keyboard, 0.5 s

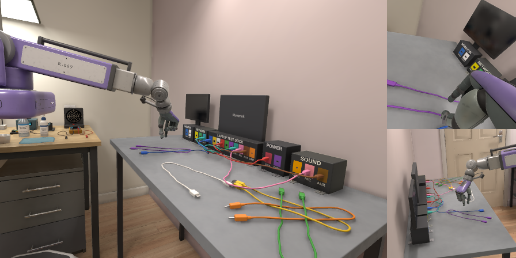R -129 171 943, -13 99 2, 41 3 91, 5, tips 15 30 122, 15 65 123, 6 36 87, -9 31 78, -18 33 70. Base. Camera 248, 1 14 99, 100 -5 0

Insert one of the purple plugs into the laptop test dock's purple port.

> a48 f13 w38 q20 l1
